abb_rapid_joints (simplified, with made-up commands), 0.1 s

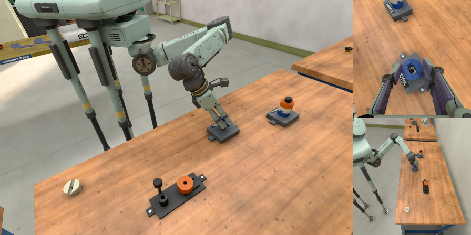R joints -25 108 81 124 99 106 -121, 647 -188 79, 50 23 -84, 42 -91 0, 46. Torso joints 617. Camera 723 -723 519, -34 69 -63, 92 39 -7
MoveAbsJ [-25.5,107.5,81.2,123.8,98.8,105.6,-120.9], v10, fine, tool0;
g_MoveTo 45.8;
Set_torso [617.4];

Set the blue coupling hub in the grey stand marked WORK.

MoveAbsJ [-25.1,107.4,81.7,124.0,99.1,105.6,-121.5], v30, fine, tool0;
g_MoveTo 36.0;
